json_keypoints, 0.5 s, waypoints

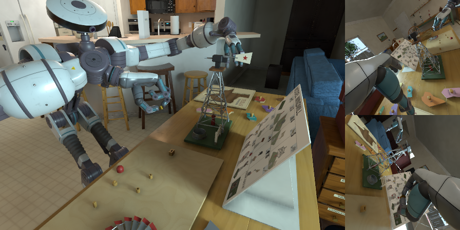R 691 -64 210, 61 7 -79, 38 85 37, 2, tips 25 40 133, 27 71 136, 8 55 81. L 685 528 256, 20 -21 -96, -68 67 -29, 119, tips 21 14 152, 30 -130 154, 6 -130 154. Camera 1108 -537 491, -56 71 -44, 79 61 -2
{"right": {"points": [617.5, -72.7, 304.7, 686.6, -73.3, 206.0, 695.0, -54.5, 214.2], "thumb": [24.6, 40.5, 133.0], "index": [27.0, 71.2, 135.6], "middle": [8.4, 54.9, 80.8]}, "left": {"points": [661.0, 552.5, 371.4, 637.9, 574.5, 236.4, 732.8, 481.2, 276.5], "thumb": [21.5, 13.6, 151.9], "index": [29.9, -129.6, 153.6], "middle": [5.8, -130.1, 154.5]}}

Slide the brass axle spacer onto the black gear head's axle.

{"right": {"points": [570.0, 72.6, 343.7, 681.3, 86.6, 300.0, 681.0, 104.2, 309.5], "thumb": [25.1, 43.6, 131.9], "index": [27.7, 68.3, 134.1], "middle": [8.4, 54.4, 81.4]}, "left": {"points": [661.1, 552.5, 371.2, 638.0, 574.4, 236.3, 732.9, 481.1, 276.4]}}
